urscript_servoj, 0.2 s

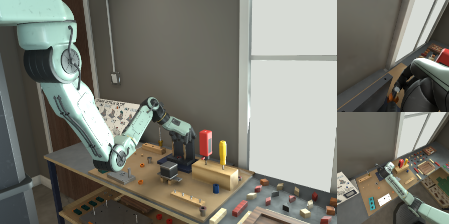R joints -22 22 93 -36 -91 83, 702 124 134, 32 14 -94, 45 -89 2, 7, tips 23 37 128, 24 73 130, 8 54 76, -13 52 68. Torso joints 675. Base. Camera -233 -786 641, 66 71 -26, 72 -69 -6
servoj([-0.3842, 0.3906, 1.6223, -0.6308, -1.5865, 1.4499])
rq_move(239)
set_thumb([0.023, 0.037, 0.128])
set_index([0.024, 0.073, 0.130])
set_middle([0.008, 0.054, 0.076])
set_ring([-0.013, 0.052, 0.068])
set_torso([0.675])
set_base([0.000, 0.000, 0.0000])

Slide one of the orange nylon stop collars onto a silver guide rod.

servoj([-0.3843, 0.3583, 1.5873, -0.6320, -1.5121, 1.5036])
rq_move(255)
set_thumb([0.023, 0.041, 0.127])
set_index([0.025, 0.069, 0.129])
